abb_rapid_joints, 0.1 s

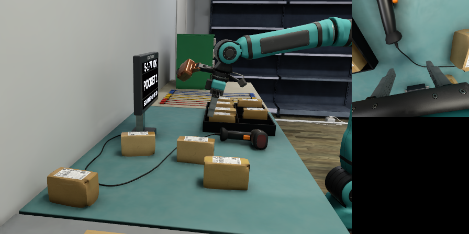R joints -31 -6 107 -3 67 11, 561 289 950, 20 7 -98, -36 93 -1, 71. Camera 143 1335 1219, 46 -85 -26, -88 -48 2
MoveAbsJ [-31.0,-5.9,107.5,-2.7,66.6,10.8], vmax, fine, tool0;
g_MoveTo 71.2;

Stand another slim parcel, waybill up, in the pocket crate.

MoveAbsJ [-37.3,-2.9,104.6,-3.7,66.8,17.5], vmax, fine, tool0;
